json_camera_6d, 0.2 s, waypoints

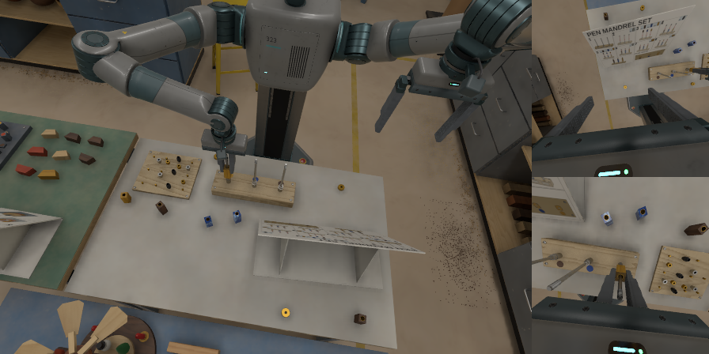R -130 -29 952, -7 52 85, -99 -15 1, 21. L 327 -106 641, -7 52 85, -99 -16 2, 128. Base. Camera 1756, 7 -52 -85
{"right": {"position": [-0.130, -0.029, 0.952], "rotation": [-0.136, 0.843, -0.520, -0.989, -0.150, 0.015], "gripper": 0.021}, "left": {"position": [0.327, -0.106, 0.641], "rotation": [-0.146, 0.841, -0.521, -0.987, -0.160, 0.019], "gripper": 0.128}, "base": [0.000, 0.000, 0.000]}

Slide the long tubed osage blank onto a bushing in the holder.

{"right": {"position": [-0.131, -0.024, 0.960], "rotation": [-0.151, 0.841, -0.519, -0.986, -0.164, 0.021], "gripper": 0.000}, "left": {"position": [0.327, -0.107, 0.641], "rotation": [-0.146, 0.841, -0.522, -0.987, -0.160, 0.019], "gripper": 0.128}, "base": [0.000, 0.000, 0.000]}
